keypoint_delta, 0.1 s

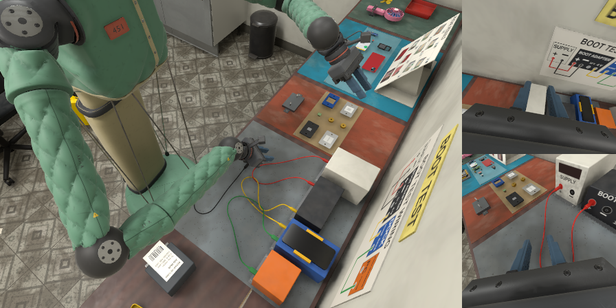R 137 958 637, 70 64 31, 41 -1 -91, 32. L 389 619 639, 65 59 -48, -59 0 -81, 32. Base. Camera 1058, -1 83 56, 100 1 0

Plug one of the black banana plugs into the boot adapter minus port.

R470505475456507533480508548 L500500500500500500500500500
